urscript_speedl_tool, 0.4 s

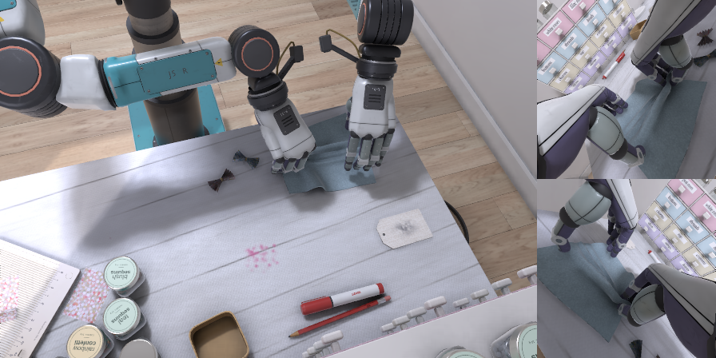R 74 640 390, 0 100 -1, 61 -1 -80, 0, tips 16 40 122, 22 53 120, 4 50 123, -13 48 119, -28 50 106. L 183 624 419, 0 100 0, 5 0 100, 73, tips 15 -3 122, 21 -93 122, 4 -89 123, -12 -93 120, -28 -92 103. Camera 1405, 4 88 48, 100 -5 0

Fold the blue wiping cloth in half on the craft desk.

speedl(in_tool([0.000, 0.000, 0.000, 0.00, 0.00, 0.00]), a=5) # right
rq_move(255) # right
set_thumb([0.000, 0.000, 0.000]) # right
set_index([0.000, 0.000, 0.000]) # right
set_middle([0.000, 0.000, 0.000]) # right
set_ring([0.000, 0.000, 0.000]) # right
set_little([0.000, 0.000, 0.000]) # right
speedl(in_tool([-0.011, 0.018, -0.004, 0.00, 0.00, -0.19]), a=5) # left
rq_move(113) # left
set_thumb([0.000, -0.017, 0.000]) # left
set_index([0.000, 0.019, 0.001]) # left
set_middle([0.000, 0.012, 0.000]) # left
set_ring([0.000, 0.015, -0.001]) # left
set_little([0.000, 0.013, 0.005]) # left
